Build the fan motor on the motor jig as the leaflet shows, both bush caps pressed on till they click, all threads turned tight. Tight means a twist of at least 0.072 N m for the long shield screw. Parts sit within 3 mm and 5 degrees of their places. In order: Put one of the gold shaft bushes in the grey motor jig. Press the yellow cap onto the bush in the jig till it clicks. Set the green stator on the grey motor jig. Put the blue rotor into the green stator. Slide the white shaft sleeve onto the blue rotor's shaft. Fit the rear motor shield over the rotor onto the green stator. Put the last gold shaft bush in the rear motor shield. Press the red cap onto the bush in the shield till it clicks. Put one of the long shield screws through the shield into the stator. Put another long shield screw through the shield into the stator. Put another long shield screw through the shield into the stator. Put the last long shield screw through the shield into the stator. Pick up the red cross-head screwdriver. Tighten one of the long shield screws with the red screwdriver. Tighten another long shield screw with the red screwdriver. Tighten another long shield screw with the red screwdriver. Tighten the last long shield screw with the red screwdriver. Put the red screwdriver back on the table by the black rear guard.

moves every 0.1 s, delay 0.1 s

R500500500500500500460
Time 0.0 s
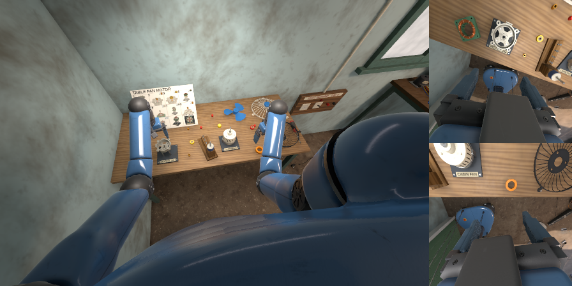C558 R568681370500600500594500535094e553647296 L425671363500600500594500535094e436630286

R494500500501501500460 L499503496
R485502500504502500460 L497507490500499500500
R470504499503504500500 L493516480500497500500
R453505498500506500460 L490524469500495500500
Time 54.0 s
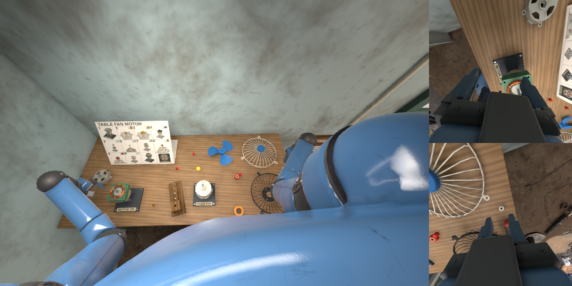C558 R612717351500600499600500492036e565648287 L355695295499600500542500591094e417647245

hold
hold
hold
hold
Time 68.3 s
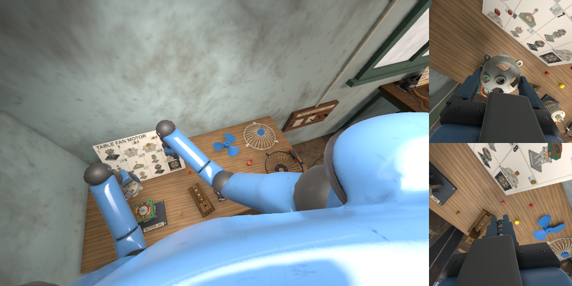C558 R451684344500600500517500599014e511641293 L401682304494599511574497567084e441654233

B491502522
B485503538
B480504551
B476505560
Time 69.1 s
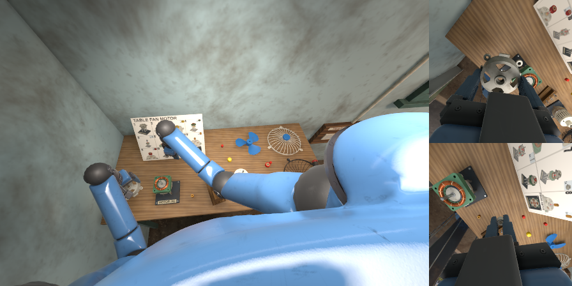C558 R452684345500600500517500599014e511641294 L401682304495599511574497567084e441654233

B481503551
B485503540
B490502525
L500500502499500500500 B496501510
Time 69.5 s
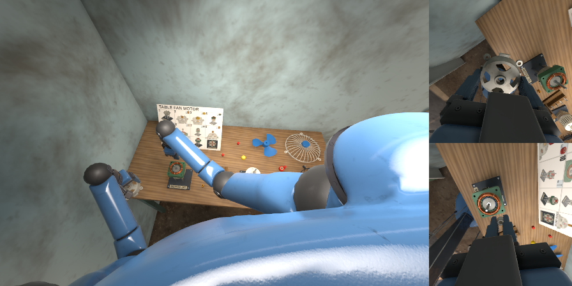C558 R451684345500600500517500599014e511641294 L401682304494599511574497567084e441654234

hold
hold
hold
hold
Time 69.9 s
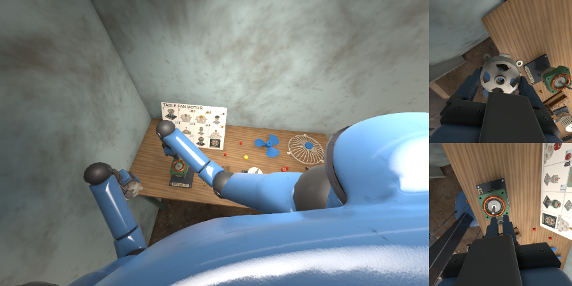C558 R451684344500600500517500599014e510641293 L400682304494599510574497567084e440653233

hold
hold
hold
hold
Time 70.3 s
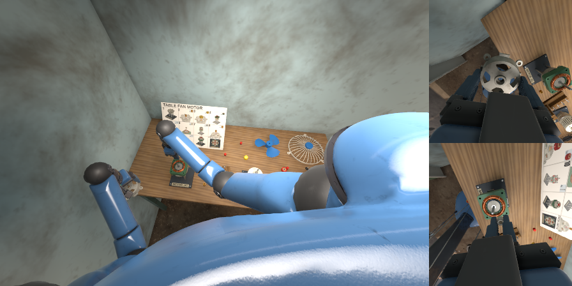C558 R451684345500600500517500599014e511641294 L400682304494599510574497567084e440654233

hold
R498504496500499500500 L501506501499500500500
R497507490500498500500 L501514500498500499500
R497507489500498500500 L501524499497500498500
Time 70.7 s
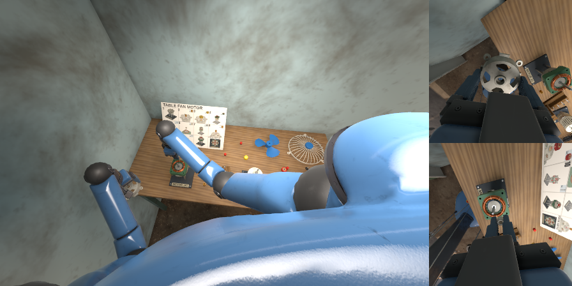C558 R451684343500600500516500599014e510641292 L400683304494599510574498567084e440653233

R497506492500498500500 L501532499496501498500
R498504495 L502536500496501498500
R499502498 L502534501496500498500
R500501499 L501526501496500498500
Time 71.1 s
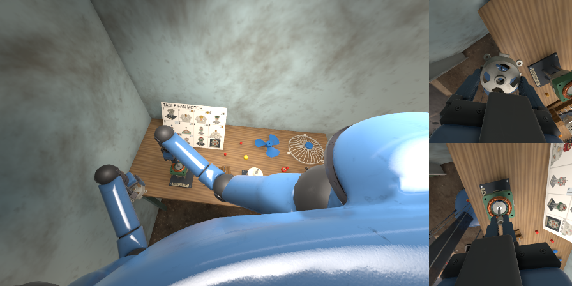C558 R450687340500600500513500599014e511642291 L401697304498600504575499567084e441654233

L501517501
L501507500
L500501499500500500500
hold
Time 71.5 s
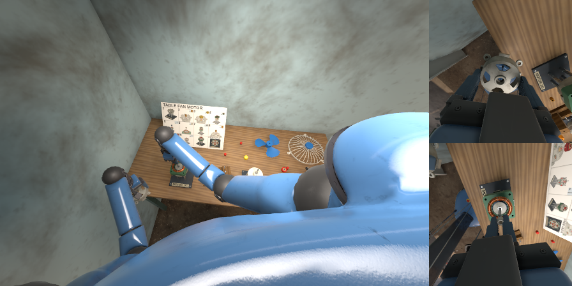C558 R450688340500600500513500599014e511642290 L402705304500600500575500567084e440653234

hold
R500500500
hold
hold
